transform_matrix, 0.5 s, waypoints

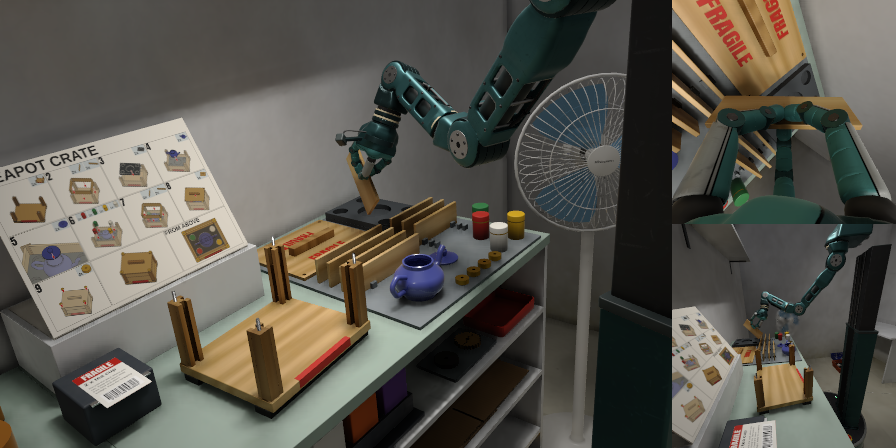R 638 12 195, 61 2 -79, 60 -67 44, 4, tips 0 -8 149, 7 4 149, -14 8 152. Base. Camera -505 752 619, 81 -46 -37, -53 -84 -11
matrix: 0.521 0.596 0.611 0.638 0.742 -0.670 0.021 0.012 0.422 0.442 -0.791 0.195; gripper: 0.004; thumb: 0.000 -0.008 0.149; index: 0.007 0.004 0.149; middle: -0.014 0.008 0.152
base: 0.000 0.000 0.000

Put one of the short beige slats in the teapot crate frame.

matrix: -0.091 0.647 0.757 0.658 0.996 0.061 0.067 0.028 -0.003 0.760 -0.650 0.216; gripper: 0.000; thumb: 0.000 -0.004 0.147; index: 0.001 0.000 0.145; middle: 0.000 0.000 0.144
